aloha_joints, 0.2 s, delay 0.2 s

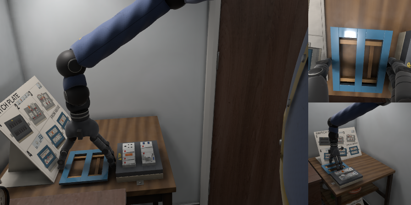R joints 84 33 -115 91 -62 -6 -64, 769 -204 28, 1 0 -100, -85 -53 0, 152, tips 0 -92 176, 15 91 178, -15 90 178. Torso joints 834. Base. Camera 194 372 567, 42 -82 -38, -89 -45 -3
[1.471, 0.574, -2.014, 1.591, -1.075, -0.106, -1.123, 1.00, 0.000, -0.092, 0.176, 0.015, 0.091, 0.178, -0.015, 0.090, 0.178, 0.834, 0.000, 0.000, 0.000]

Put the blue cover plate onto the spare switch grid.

[1.471, 0.575, -2.014, 1.591, -1.075, -0.107, -1.122, 0.91, 0.000, -0.081, 0.179, 0.015, 0.082, 0.180, -0.015, 0.082, 0.180, 0.835, 0.000, 0.000, 0.000]
